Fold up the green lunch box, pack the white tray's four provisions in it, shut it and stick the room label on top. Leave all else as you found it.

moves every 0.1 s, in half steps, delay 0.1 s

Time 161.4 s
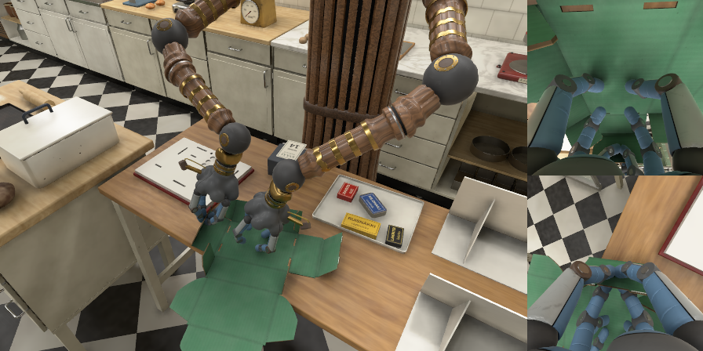C540 R450696435462592489576538554004t500488677i511499677m499512677r487500677e426593525 L486709426465593511541526413054t500536678i537500679m500463679r463500679e599590435

R491496505495502482500t499519487i472502480m507475482r528496480 Li506502503
R488494508493502477500t499519487
R485494509491502472500t499514491i479502486m504481488r521497486
R482496510492504470500t500505497i493501496m502493496r508499496
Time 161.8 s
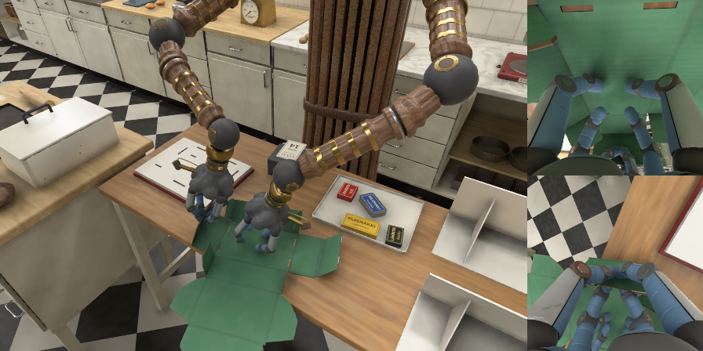C540 R448695435472595487580531551003t500489677i510499676m499511676r488500677e422594532 L486709426465593511541526413054t500536678i537500679m500463679r463500679e599590435

R482496510492504470500t500499500i501500500m500501500r499500500
R483498508492502470500t500499500i501500500m500502500r499500500 Lt500511503
R483500508491502472500t500499500i502501500m501502500r499500500
R484500506493502477500t500499499i502501499m501502499r499500499
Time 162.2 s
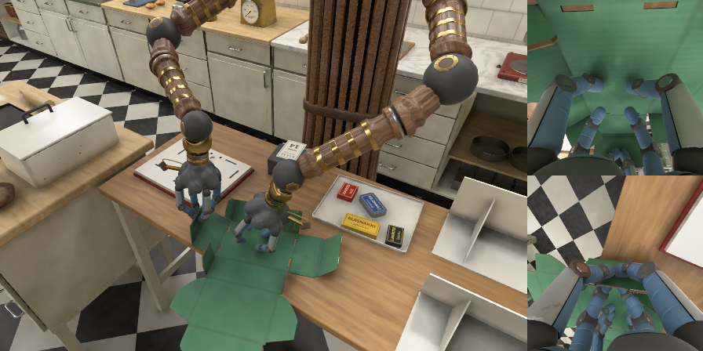C540 R445694436494598481586515548007t500486677i512498677m498513677r486500678e416598545 L486709426465593511542526413054t500536678i537500679m500463679r463500679e599590435

R490500502495500482500t500494499i507501499m501506500r495500499 Li506502502
R497500501496500489500t500491500i510501500m501510501r491500500e498504510
Rt500491501i510501502m501509502r491500501
Rt500495502i506501502r495500502 Lt500510504
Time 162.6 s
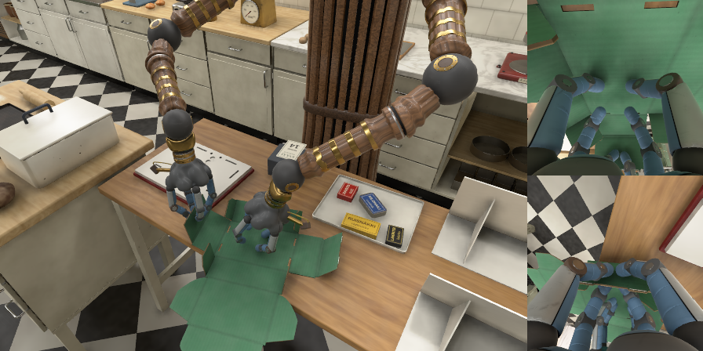C540 R443695437507597477588505547018t500481677i518499676m499518677r482500677e415601552 L486709427465593511542526413054t500537678i537500679m500463679r463500679e599590435

R500496500
R495480502499500497500t500500501i500500501
R489460504498500495500i500500501m500500501
R482446505499500493500
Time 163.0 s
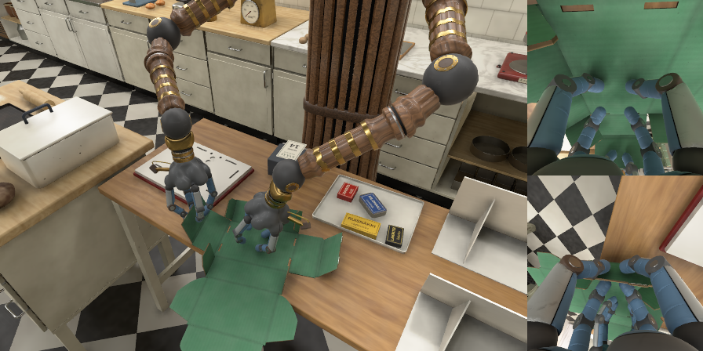C540 R442693437508597476588504547028t500476679i524500678m500524678r477500679e414600553 L486709426465593511542526413054t500536678i537500679m500463679r463500679e599590435

R483446499500500491500t500503500i498500500m500498500r503500500
R487458470498498495500t500505500i495500500m500495500r505500500
R490474439497498501500t500505500i495500500m500495500
R497486415498496505500t500505500i495500500m500495500r505500500e526482417 Lt500510504
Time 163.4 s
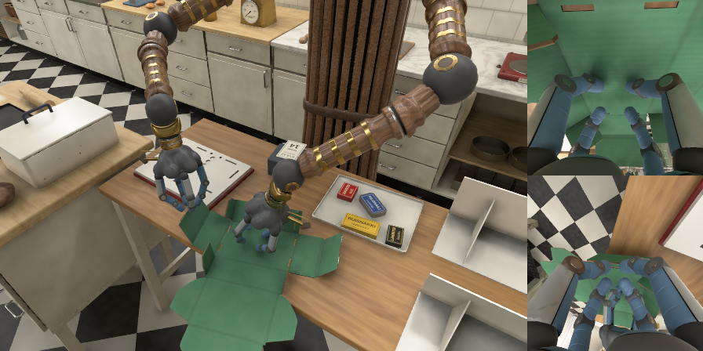C540 R439683437513596475588501547026t500477679i523500679m500523679r478500679e412596554 L486709426465593511542526413054t500537678i537500679m500463679r463500679e599590435

R500494403497496507500t500505500i494500500m500495500r505500500e536482406
R508502400497498507500t500505500i494500500m500495500r505500500e547492405
R516514406497498507500t500505500i494500500m500495500r506500500e556502409
R527528411495500506500t500505500i494500500m500494500r506500500e564510412
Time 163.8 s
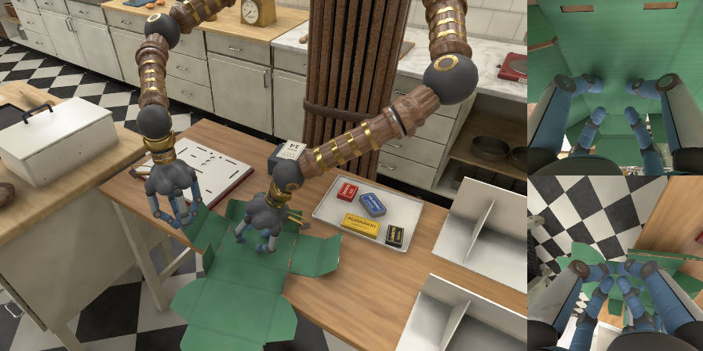C540 R438681415510596474587504550012t500485679i516500679m500516679r484500679e419593536 L486709426465593511542526413053t500536678i537499679m500463679r463500679e599590435

R533540416495502506500t500505500i494500500m500494500r506500500e570512417 Li505502503
R537552427495502506500t500506499i493500499m500494499r507500499
R534564439495500506500t500505499i495500498r505500498 Li505503503
R527574460t500506497i491500495m500491495r509500495
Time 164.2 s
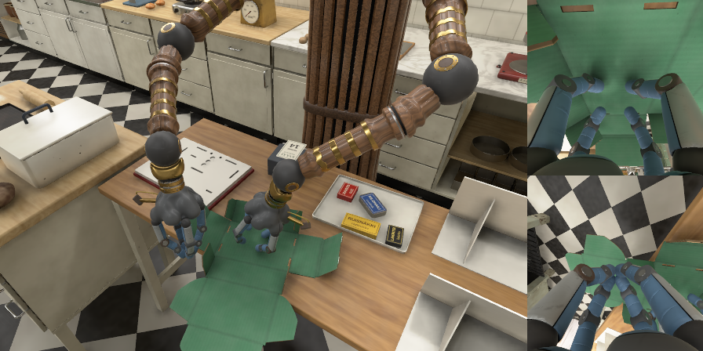C540 R444689396507596472586508550004t500489680i512500681m500513681r488500681e434595518 L486709426465593511542526413054t500536678i537500679m500463679r463500679e599590435

R521578479t500506497i491500495
R513566491m500491496 Li506503503
R508546497
R504522500
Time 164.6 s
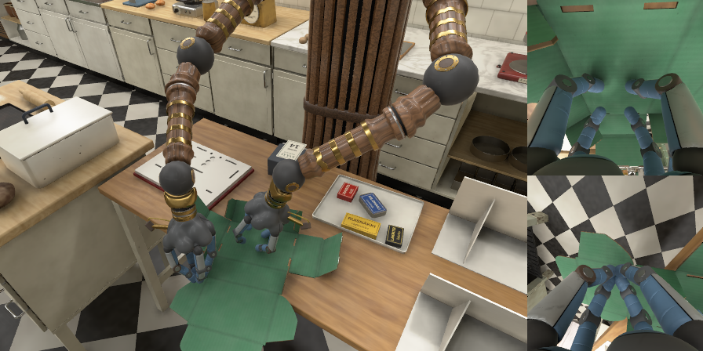C540 R449705390506595471586509550003t500490680i511500680m500512680r489501680e448603509 L486709426465593511542526413054t500536678i537500679m500463679r463500679e599590435

R503508503499502502500t500505497 Lt500511504
R501500503r508500496
hold
R503500503t500505497m501492496 Li506503502
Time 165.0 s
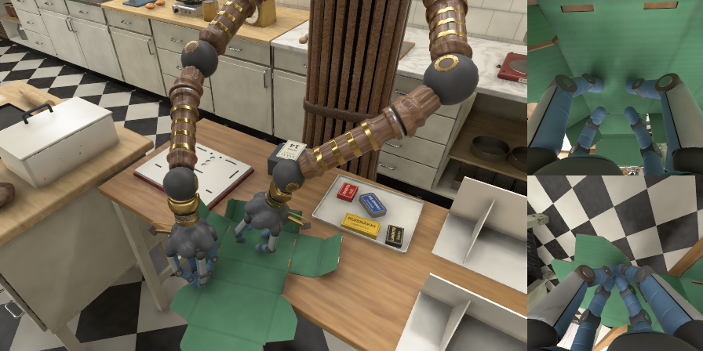C540 R449708389505595471587510549002t500489680i511500680m500512681r489500680e450604509 L486709426465593511542526413054t500536678i537500679m500463679r463500679e599590435

R506498516i492501496e490498507
R510498531e473500521
R509496533t500505497m500493496r508501496
R509498528
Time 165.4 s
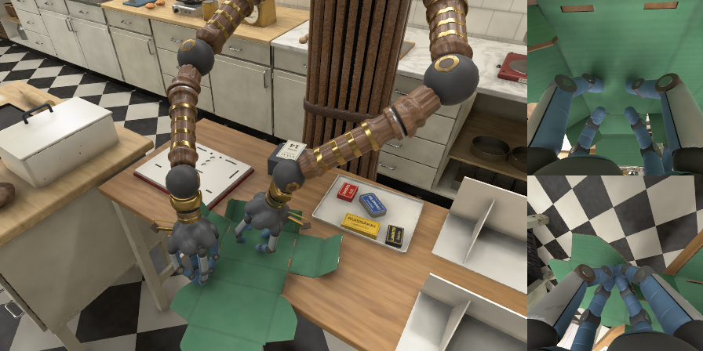C540 R450708392505595470587511549003t500489680i511500681m500511681r489500680e445604512 L486709426465593511542526413054t500536678i537500679m500463679r463500679e599590435

R507490523497500501500t500504497r507501496
R510482522496498500500i494500496m500494496r507501496
R509480524496498500500i494501496r507501496
R509480524495500502500i495502496m500495496
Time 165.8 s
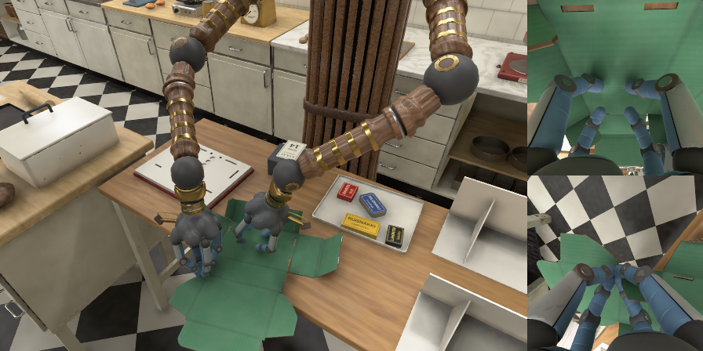C540 R452705397504594468586513549003t500488680i510499680m500510680r489500680e438604518 L486709426465593511542526413053t500536678i538499679m500463679r463500679e599590435

R510478526493500501500t500505497m500495497
R512478527493500501500i495503497
R512480532493500501500
R514478537492500503500t500504497i494504497e473498536 Lt500512505i505504503
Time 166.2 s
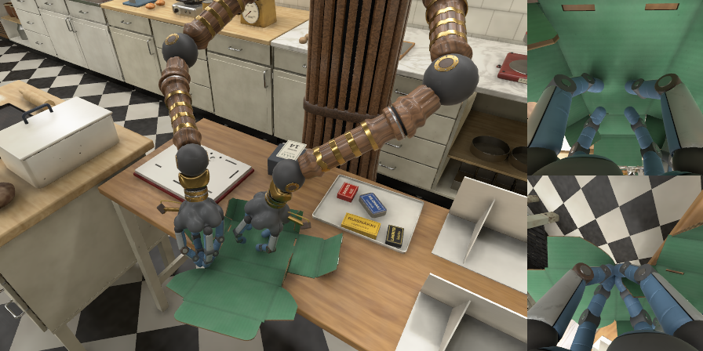C540 R453701401503592462586517548004t500488679i511498680m499512680r489500680e431604526 L486709427465593511542526413053t500535678i538500679m500463679r463500679e599590435

R516478542492500503500r506500496e471498540
R517482549493500501500e473504545 Lt500513504
R517490554495500502500t500512494i482503489m501482489r518501489 Lt500513504
R517498554495498502500t500521487i470502479m502470479r531502479
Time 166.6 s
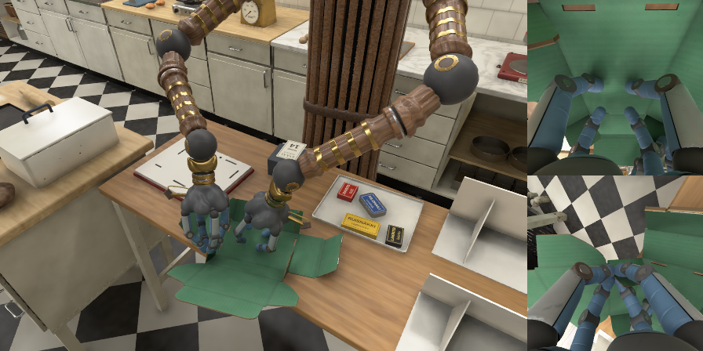C540 R455696410500590456586522546005t500488679i512499680m499512680r488499680e424604537 L486709427465593511542526413053t500535679i538500679m500463679r463500679e599590435

R519506550496498500500t500525484i464502473m502465474r536502473 Li504504502
R517512545497500501500r535502474
R512514527i465501474m502465474r534501475
Rt500523485r534501475
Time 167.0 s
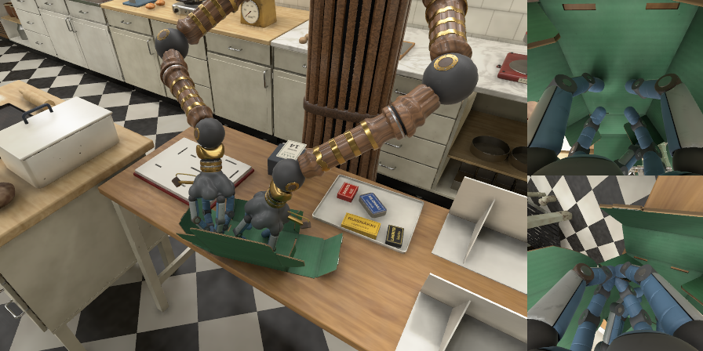C540 R458695420499587451585527545001t500490678i510499679m498511679r490499679e420608548 L486709427465593511542526413054t500536679i538500679m500463679r463500679e599590435

Ri464500474
Rt500522485
R505512504t500523486m502464474r535501475
R507516514 Lt500513503
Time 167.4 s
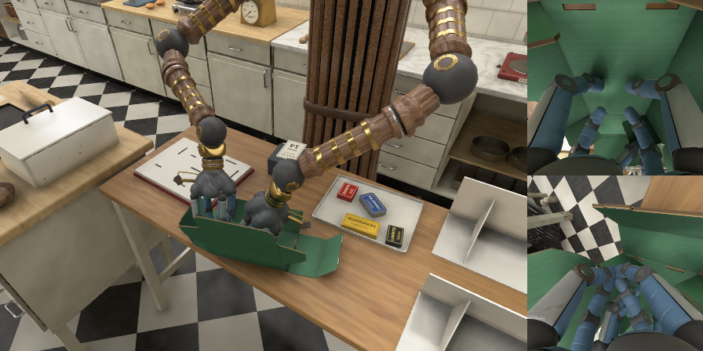C540 R458695421498587450585527545001t500491678i510499680m498511679r490499679e420608549 L486709427465593511542526413054t500536679i538500679m500463679r463500679e599590435

R509520524
R512524527 Li504503501
R511526525 Lt500512504
hold
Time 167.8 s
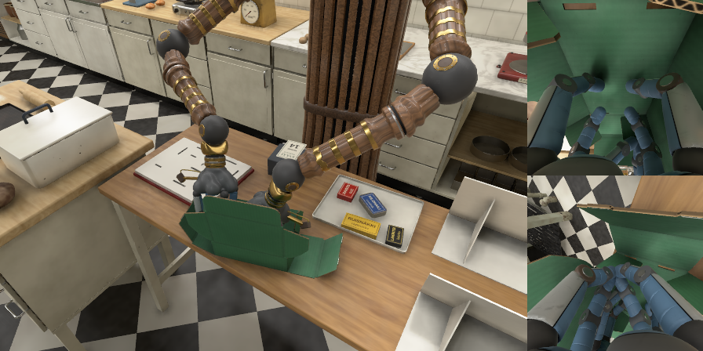C540 R460697425498587450585527544000t500491678i510500680m498511680r491500679e420610552 L486709427465593511542526413055t500537678i538501679m500463679r463500679e599590435

R505518504 Lt500511504i504502502
hold
hold
hold
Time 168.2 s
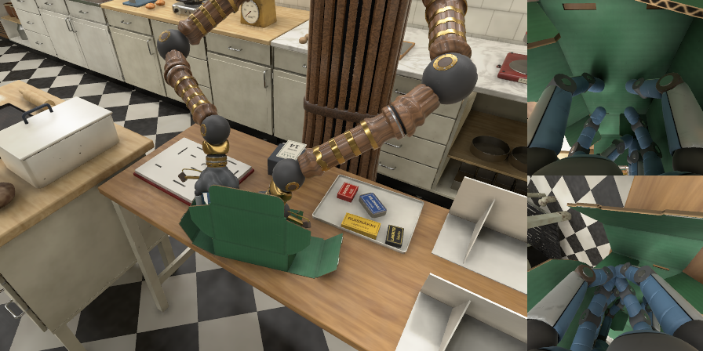C540 R460698427498587450585527544000t500492678i510500680m498511680r491500679e420611554 L486709427465593511542526413054t500537678i538501678m500463679r463500679e599590435

L505496504498498504500t500515504i507502502m500496500r496500500
L509472509493498506500t500522504i514502502m500491500r490500500e517470486
L525448509492500507500t500526501i518500500m500486500r485500500e538448478
R503514499 L540428509492500507500t500514498i516498499m500483500r483500500
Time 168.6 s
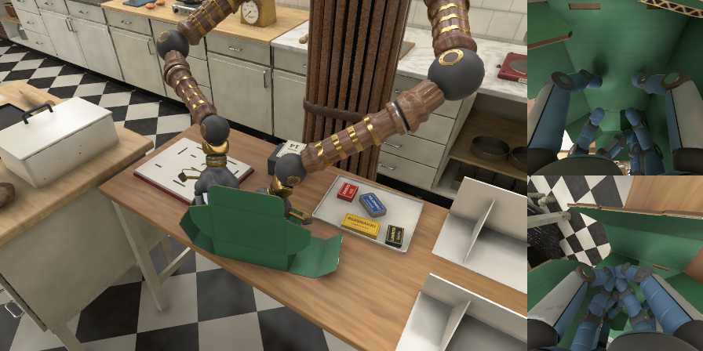C540 R460698427499587450585527545000t500492678i510500680m498511680r491500679e420611554 L487705428463593507542524412077t500554682i547502680m500458679r457500679e601587434

L551420508493500506500t500507498i514498499m500481500r482500500
L554422507495500506500t500506498i514498499m500481500r481500500e565442483
L554438502501494507500t500510499i516499499m500481500r481500500e568456489
L551456499508486506500t500515500i518500500m500481500r481500500
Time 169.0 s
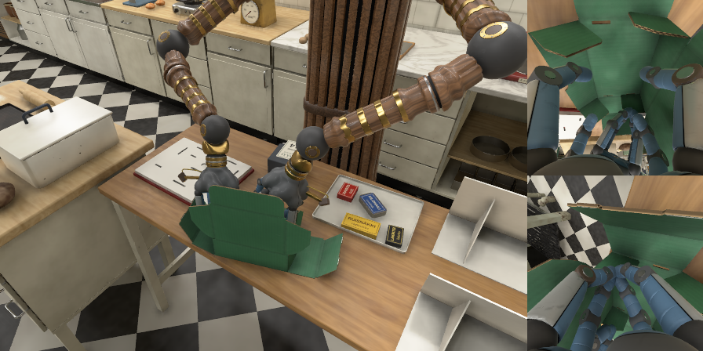C540 R460698427499587451585527545000t500492678i510500680m498511680r491500679e419611554 L497688429458591502542521412112t500567679i565500679m500436679r436500679e615572429

L551472494516480507500t500516500i518500500m500482500r482500500
L550480492522476510500
L550486492525472509500
L551486490525472509500e569516512
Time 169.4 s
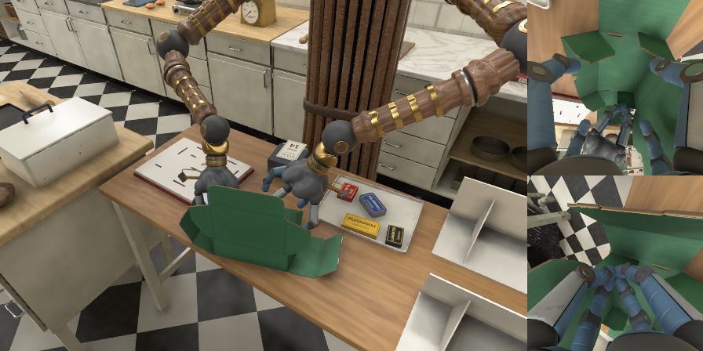C540 R460698427499587451585527545000t500492678i510500680m498511680r491500679e419611554 L508682428452588505554534423148t500584679i584500679m500417679r416500679e631570429

L550488492522474510500
L548488491522474510500
L548488491525474509500
L549486489523474508500
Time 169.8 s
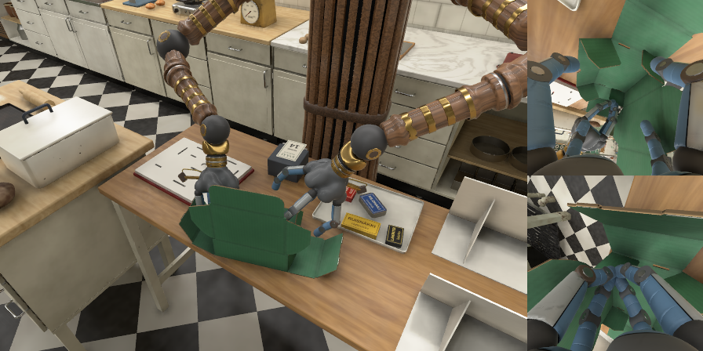C540 R460698427498587451585527544000t500492678i510500680m498511680r491500679e420611554 L519679426444583509565550444150t500585679i585500679m500415679r415500679e648573432

L545490487522472510500e561524525
L542492479522474510500e558530528
L542496466521482512500e558554537
L545502450517488516500e555574544
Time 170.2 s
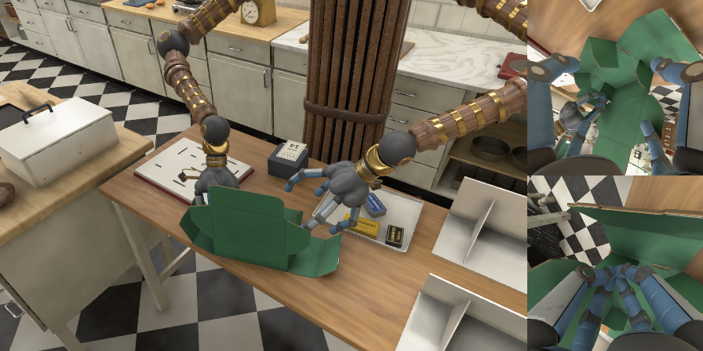C540 R460698427498587451585527544000t500492678i510500680m498511680r491500679e420610554 L528676422437577511570563467150t500585679i585500679m500415679r415500679e663578438

L539510432511494518500
L530514424510498518500
L521514435509500515500
L512510455504500511500
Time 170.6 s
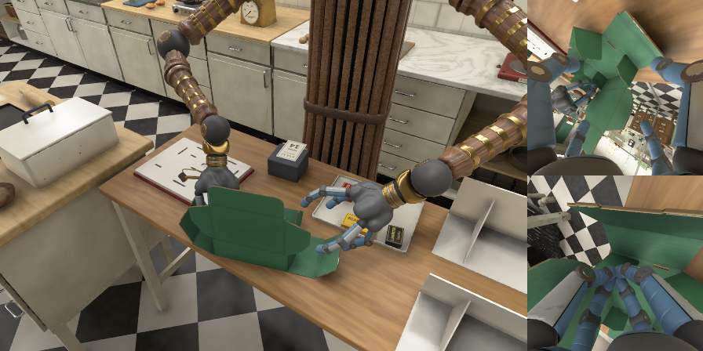C540 R460698427498587451585527544000t500492678i510500680m498511680r491500679e419611554 L536678407427567515563574476150t500585679i585500679m500415679r415500679e671595448

L505506478500498504500
hold
hold
L500498500500500500500
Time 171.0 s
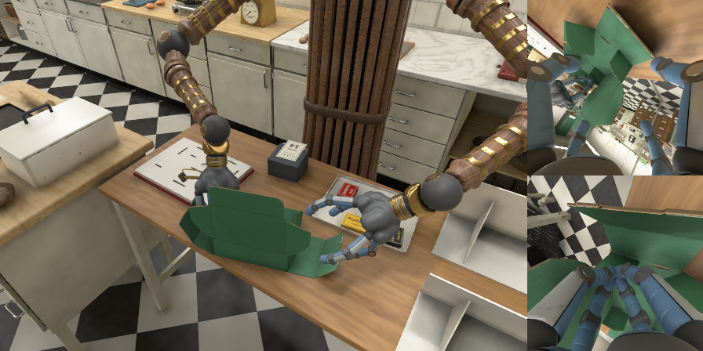C540 R460698427498587451585527544000t500492678i510500680m498511680r491500679e419611554 L537679402425564516560577477150t500585679i585500679m500415679r415500679e670602451

L500500500
hold
hold
hold
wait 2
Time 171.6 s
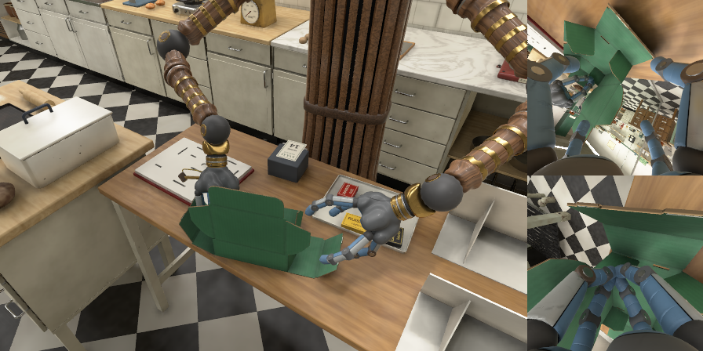C540 R460698427498587451585527544000t500492678i510500680m498511680r491500679e419611554 L537679402425564516560577477150t500585679i585500679m500415679r415500679e670602451

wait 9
Le494484489
Le492464479
Le490454474
Le487454475
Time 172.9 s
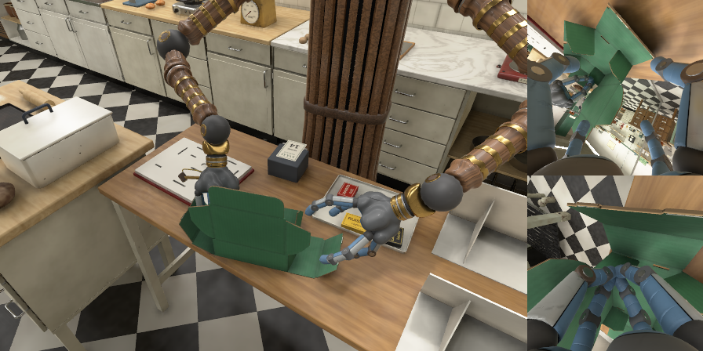C540 R460698427498587451585527544000t500492678i510500680m498511680r491500679e420611554 L537679402424564516560577477150t500585679i585500679m500415679r415500679e670598449

Le487456476
Le486460478
Le482458477
hold
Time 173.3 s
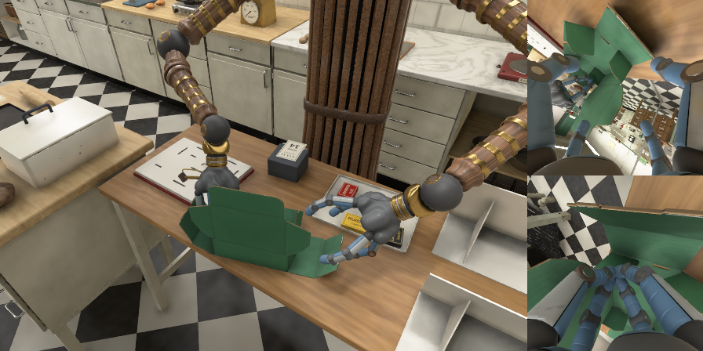C540 R460698427498587451585527544000t500492678i510500680m498511680r491500679e420610554 L537679402424564516560577477150t500585679i585500679m500415679r415500679e668588444

L500498500
hold
hold
L481496507501500503500e486506496
L463492514502502505500e476514494
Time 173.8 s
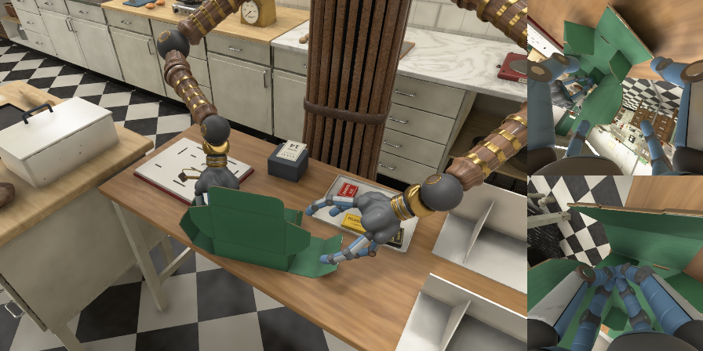C540 R460698427498587451585527544000t500492678i510500680m498511680r491500679e420611554 L537679402424563516560577477150t500585679i585500679m500415679r415500679e667585442

L452494520503506508500e468526494
L449500521505508509500e464536497
L449510521507510508500e453544497
L454520523508514506500
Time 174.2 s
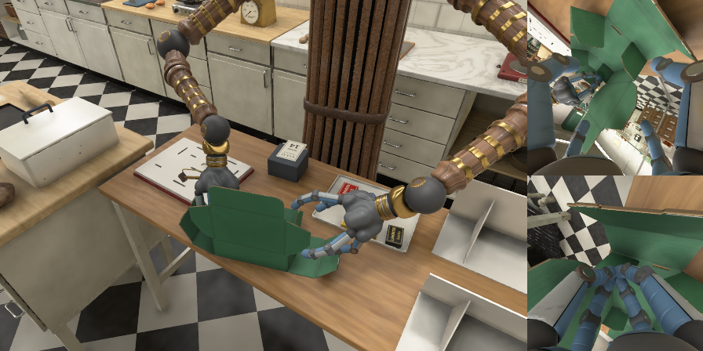C540 R460698427498587451585527544000t500492678i510500680m498511680r491500679e420610554 L526679406422558522554581477150t500585679i585500679m500415679r415500679e661589441

L465532524506512505500
L477544522505506504500e468568518
L484546521503504503500e474568523
L491544520503504503500e475550517
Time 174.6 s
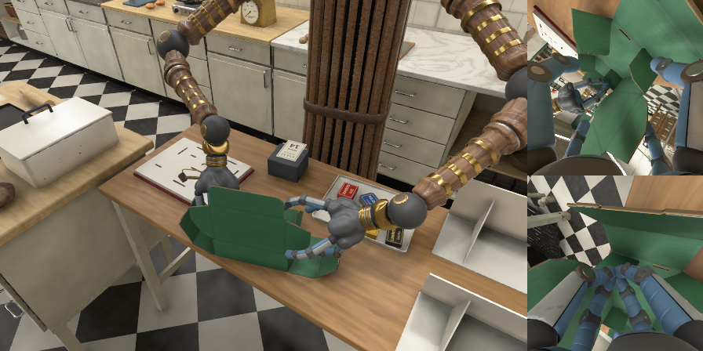C540 R460698427498587451585527545000t500492678i510500680m498511680r491500679e420611554 L519687411422554530549584477150t500585679i585500679m500415679r415500679e653601442

L495536520501504503500
L497530521
L500522515498502499500
L502520510500504500500
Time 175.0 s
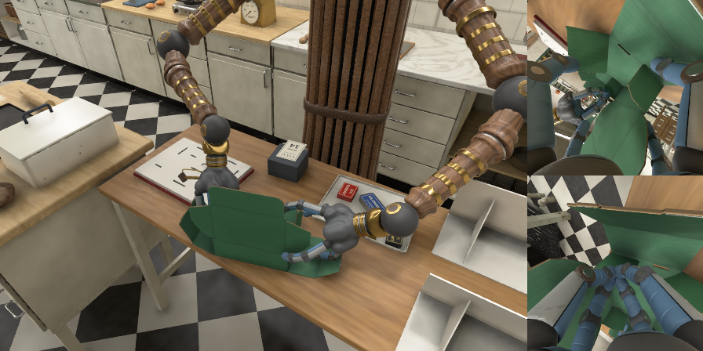C540 R460698427498587451585527544000t500492678i510500680m498511680r491500679e420611554 L518693415422553533547585477150t500585679i585500679m500415679r415500679e650609446

L502518505500504500500
L499518506500506500500t500505500
L499514506502512501500t500509500
L499510508502516501500t500513500
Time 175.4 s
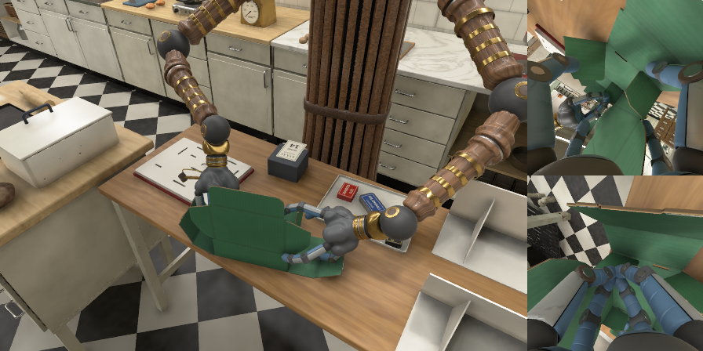C540 R460698427498587451585527544000t500492678i510500680m498511680r491500679e420611553 L519697416424554536547584473141t500576679i585500679m500415679r415500679e648611446

Lt500515500e471506496
L497508507503504503500t500518500
Lt500520499
Lt500521499
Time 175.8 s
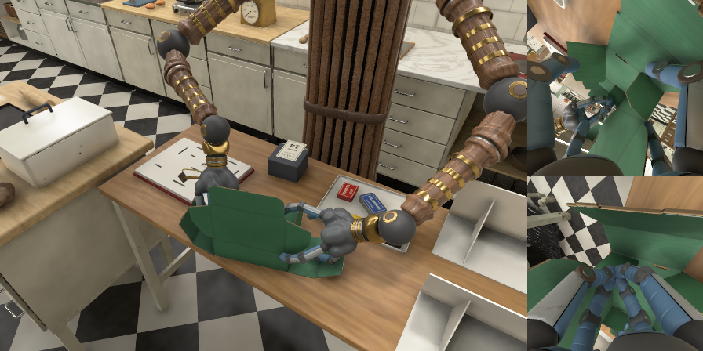C540 R460698427498587451585527545000t500492678i510500680m498511680r491500679e420610553 L519697416426554540546584471141t500576679i585500679m500415679r414501679e644610444

Lt500523499
Rt500518489i472500481m501472481r527500482 Lt500525498r502499500
R501512498t500506497i490500495m501490495r510500495 Lt500526498
Rt500499500i501500500m500501500r499500500 Lt500527497
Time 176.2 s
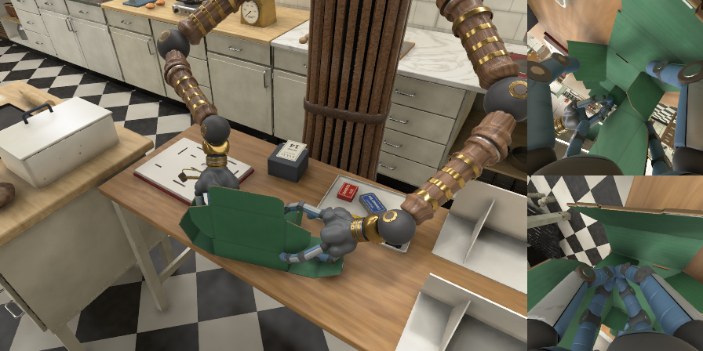C540 R460698427498587451585527545000t500491678i510500680m498512680r491500679e420610553 L519696416426554540546584471142t500577679i585500679m500415679r414501679e644609444

R500512500t500499500m500501500 L499512506t500529497
Rt500498499i501500499m500501499r499500499 L499512506t500530496r503498500
R501510498t500498499i502500499m501501499r499500499 Lt500531496
Rt500495500i505500499m501505499r495500499 Lt500532495
